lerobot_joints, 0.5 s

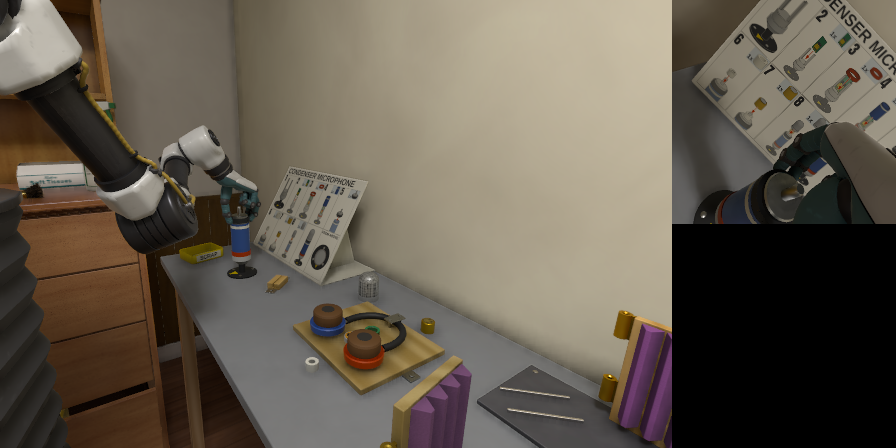R joints 20 23 89 -9 -87 55, 493 -462 160, 1 0 -100, 51 -86 0, 45, tips 14 15 124, 24 75 126, 6 75 126, -10 42 56, -22 42 51. Torso joints 442. Base. Camera -488 -397 402, 91 -32 -26, -32 -95 2
{"j1.pos": 19.6, "j2.pos": 22.8, "j3.pos": 88.9, "j4.pos": -8.6, "j5.pos": -87.4, "j6.pos": 54.8, "grip.pos": 47, "thumb_x.pos": 14.1, "thumb_y.pos": 15.5, "thumb_z.pos": 124.2, "index_x.pos": 23.7, "index_y.pos": 75.4, "index_z.pos": 125.7, "middle_x.pos": 6.3, "middle_y.pos": 75.2, "middle_z.pos": 125.5, "ring_x.pos": -10.1, "ring_y.pos": 42.2, "ring_z.pos": 56.2, "little_x.pos": -21.7, "little_y.pos": 41.5, "little_z.pos": 51.4, "t1.pos": 441.5, "forward.pos": 0.0, "left.pos": 0.0, "turn_left.pos": 0.0}

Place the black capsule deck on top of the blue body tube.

{"j1.pos": 39.5, "j2.pos": 14.5, "j3.pos": 57.9, "j4.pos": -25.6, "j5.pos": -108.1, "j6.pos": 101.0, "grip.pos": 31, "thumb_x.pos": 15.2, "thumb_y.pos": 31.5, "thumb_z.pos": 121.6, "index_x.pos": 22.6, "index_y.pos": 68.1, "index_z.pos": 124.7, "middle_x.pos": 6.2, "middle_y.pos": 66.9, "middle_z.pos": 123.6, "ring_x.pos": -10.2, "ring_y.pos": 42.4, "ring_z.pos": 55.8, "little_x.pos": -21.3, "little_y.pos": 41.5, "little_z.pos": 51.4, "t1.pos": 441.5, "forward.pos": 0.0, "left.pos": -0.1, "turn_left.pos": 0.0}
